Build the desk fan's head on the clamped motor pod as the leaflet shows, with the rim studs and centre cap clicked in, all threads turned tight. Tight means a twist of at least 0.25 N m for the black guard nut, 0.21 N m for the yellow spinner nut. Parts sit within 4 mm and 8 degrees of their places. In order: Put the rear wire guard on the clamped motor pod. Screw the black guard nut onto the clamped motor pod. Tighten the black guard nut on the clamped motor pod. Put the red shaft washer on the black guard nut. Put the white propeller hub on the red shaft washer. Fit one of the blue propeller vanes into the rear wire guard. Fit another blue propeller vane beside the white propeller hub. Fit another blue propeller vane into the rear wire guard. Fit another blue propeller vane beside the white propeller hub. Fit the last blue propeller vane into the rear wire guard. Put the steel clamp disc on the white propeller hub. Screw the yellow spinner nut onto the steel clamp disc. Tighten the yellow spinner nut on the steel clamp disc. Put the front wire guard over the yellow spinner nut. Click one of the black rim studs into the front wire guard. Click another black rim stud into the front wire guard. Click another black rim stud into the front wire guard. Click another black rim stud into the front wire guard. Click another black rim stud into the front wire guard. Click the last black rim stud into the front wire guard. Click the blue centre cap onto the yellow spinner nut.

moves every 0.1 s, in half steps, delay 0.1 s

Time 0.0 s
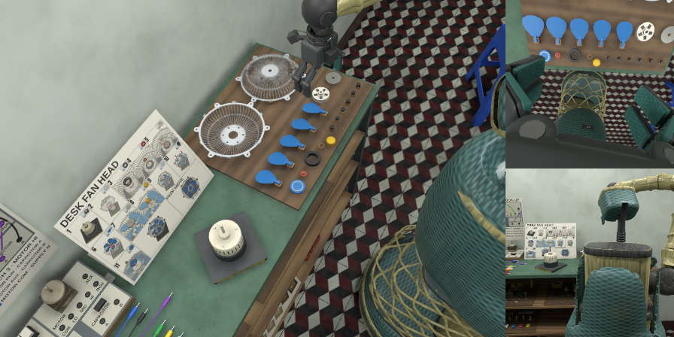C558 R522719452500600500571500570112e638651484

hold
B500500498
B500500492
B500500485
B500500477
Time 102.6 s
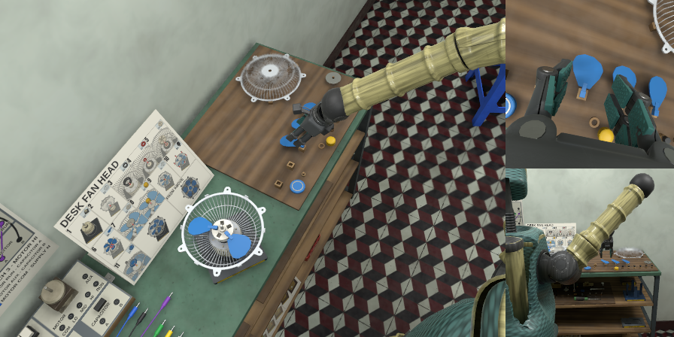C558 R509773450457587526553500585057e627652410

R498508499500500500460
R498532499500500500460
R496548499500500500465e466510509
R496550499e466512509
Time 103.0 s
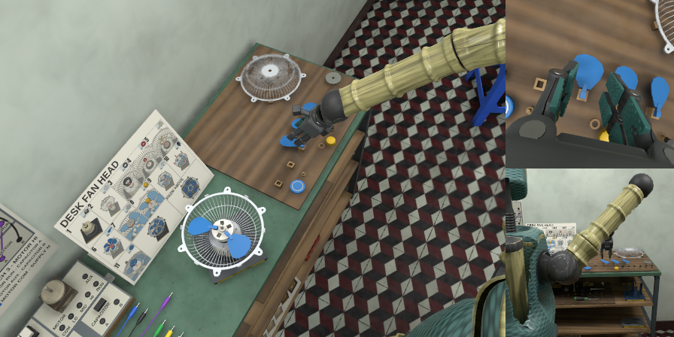C558 R509776450457587526553500585029e624652411

R500538500e471508506
R500520500e484504504
R498506499
hold
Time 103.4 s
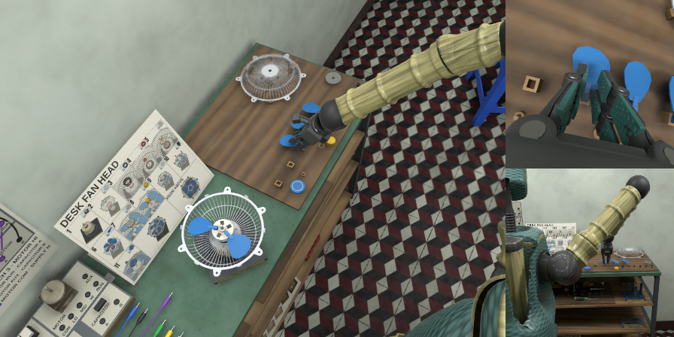C558 R508785450457587526553500585016e619654412

hold
R501498498500500500483
hold
hold
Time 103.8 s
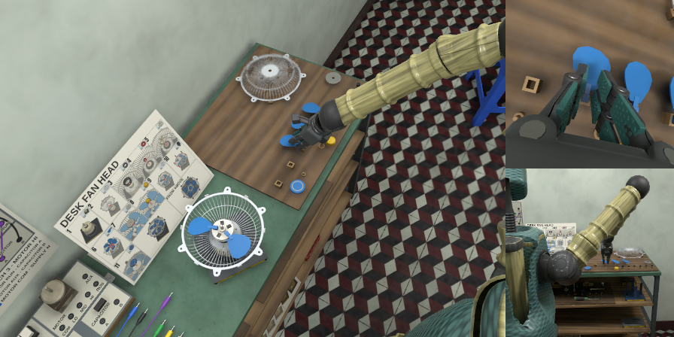C558 R508785450457587526553500585016e618654412

hold
hold
hold
R500490500
R498480499
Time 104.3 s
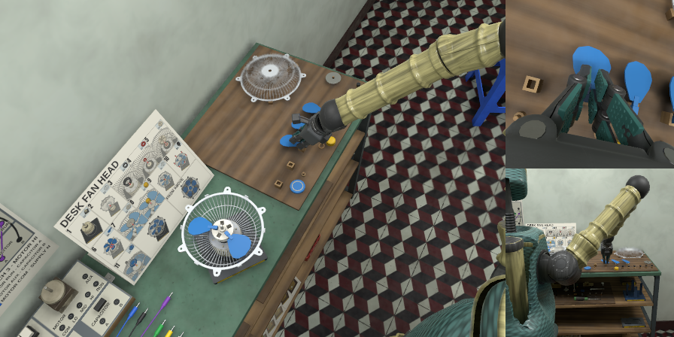C558 R508785450457587526553500585008e618654412

R499470498
R497466495500502500500
R487468481501506498500e491480483
R471470464501512496500
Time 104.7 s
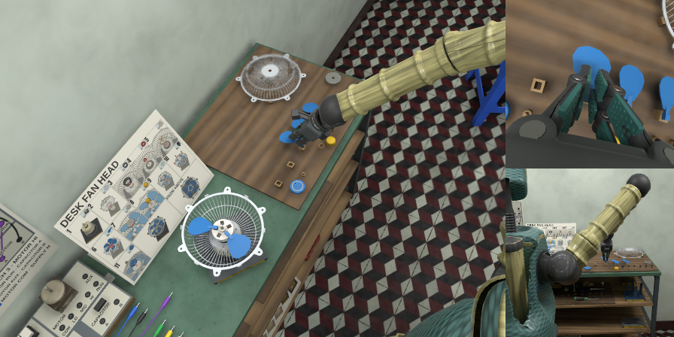C558 R508778449458587527554500584008e621652411

R454466445500520494500
R440460428500524494500e410442438
R436458421500528492500e407448433
R438458421500528492500e413456433
